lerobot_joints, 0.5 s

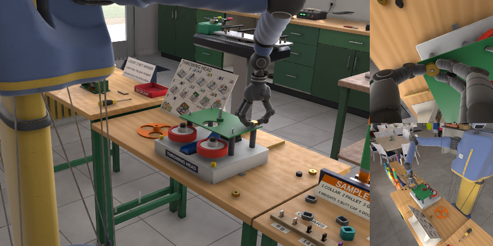R joints 91 55 -116 108 -66 -8 -20, 670 -380 919, 0 0 -100, -95 32 0, 16, tips 0 -21 158, 15 18 159, -15 18 159. Torso joints 864. Base. Camera -515 -1518 1548, 55 75 -36, 81 -58 3
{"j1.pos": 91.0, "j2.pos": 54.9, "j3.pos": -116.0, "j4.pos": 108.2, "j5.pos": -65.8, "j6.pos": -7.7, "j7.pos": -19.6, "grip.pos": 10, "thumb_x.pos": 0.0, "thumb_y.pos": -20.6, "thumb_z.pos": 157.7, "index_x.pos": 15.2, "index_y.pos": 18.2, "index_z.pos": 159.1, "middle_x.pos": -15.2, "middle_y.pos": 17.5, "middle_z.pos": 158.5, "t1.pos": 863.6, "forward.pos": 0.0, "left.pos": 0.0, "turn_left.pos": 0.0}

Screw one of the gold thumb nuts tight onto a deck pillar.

{"j1.pos": 86.7, "j2.pos": 55.7, "j3.pos": -110.6, "j4.pos": 107.5, "j5.pos": -68.3, "j6.pos": -9.2, "j7.pos": 35.3, "grip.pos": 1, "thumb_x.pos": 0.0, "thumb_y.pos": -7.9, "thumb_z.pos": 151.1, "index_x.pos": 15.2, "index_y.pos": 7.4, "index_z.pos": 154.4, "middle_x.pos": -15.2, "middle_y.pos": 8.3, "middle_z.pos": 154.6, "t1.pos": 869.8, "forward.pos": 0.0, "left.pos": 0.0, "turn_left.pos": 0.0}
